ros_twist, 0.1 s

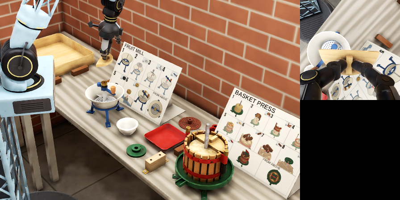R 417 339 303, -16 8 -98, 37 93 2, 7, tips 0 -18 175, 30 126 156, 0 13 177, -30 126 155. Base. Camera 278 -1556 1218, 16 83 -53, 98 -18 0

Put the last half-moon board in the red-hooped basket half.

twist: {linear: {x: 0.102, y: -0.225, z: 0.034}, angular: {x: -0.08, y: 0.01, z: -0.62}}
gripper: {position: 0.000}
thumb: {thumb_x: 0.000, thumb_y: 0.000, thumb_z: 0.000}
index: {index_x: 0.000, index_y: 0.000, index_z: 0.000}
middle: {middle_x: 0.000, middle_y: 0.000, middle_z: 0.000}
ring: {ring_x: 0.000, ring_y: 0.000, ring_z: 0.000}
cmd_vel: {linear: {x: 0.000, y: 0.000}, angular: {z: 0.00}}
